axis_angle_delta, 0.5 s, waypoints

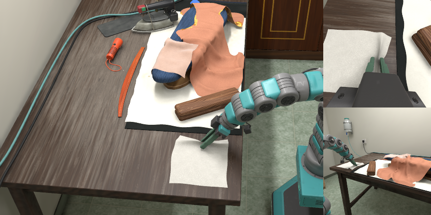R 540 225 796, 58 0 -81, 0 -100 0, 16. Camera 426 1395 2047, 16 -72 -67, -99 -15 -7

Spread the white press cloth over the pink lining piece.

position: 0.0 -0.4 -0.4; rotation: 0.03 0.98 -0.21 0.4; gripper: 0.7
